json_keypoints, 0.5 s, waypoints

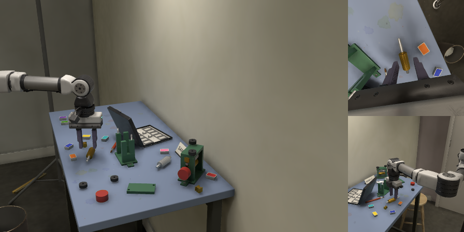R 675 156 50, -1 1 -100, -86 51 1, 39. Base. Camera 304 -1002 603, 51 79 -35, 84 -54 0
{"arm": {"points": [675.4, 154.8, 169.7, 699.8, 141.0, 49.4, 649.5, 171.1, 50.1]}, "base": [0.0, 0.0, 0.000]}

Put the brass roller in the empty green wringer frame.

{"arm": {"points": [680.0, 152.9, 141.3, 705.2, 138.5, 21.3, 655.3, 169.0, 21.4]}}
